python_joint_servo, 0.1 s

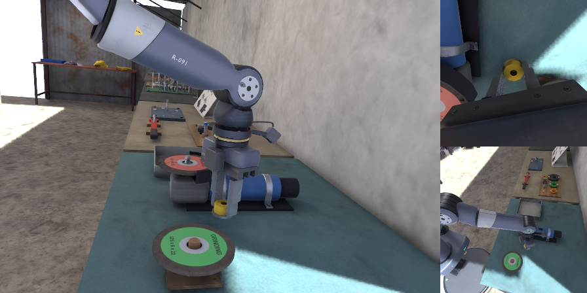R joints -23 54 55 0 70 -11, 600 234 57, 1 0 -100, 57 -82 1, 35. Torso joints 491. Camera 532 -298 320, 9 96 -27, 99 -6 10
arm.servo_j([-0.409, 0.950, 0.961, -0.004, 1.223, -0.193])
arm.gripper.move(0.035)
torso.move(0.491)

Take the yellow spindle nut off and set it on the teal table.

arm.servo_j([-0.405, 0.981, 0.977, 0.004, 1.176, -0.077])
arm.gripper.move(0.000)
